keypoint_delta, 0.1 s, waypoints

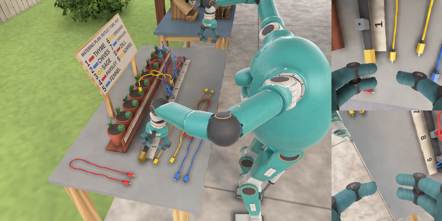R 198 709 1443, -1 100 -1, -82 0 57, 26, tips 0 -23 130, 12 21 131, -12 21 131. L -118 824 740, -20 98 8, 91 22 -35, 26, tips 0 22 130, 12 -21 131, -12 -21 131. Base. Camera 933, -5 65 76, 100 8 0

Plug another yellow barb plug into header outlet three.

R501500500495501501502500496t500500500i500500500m500501501 L501540500502501499494499501t500501500i500500500m500500500 B500501500
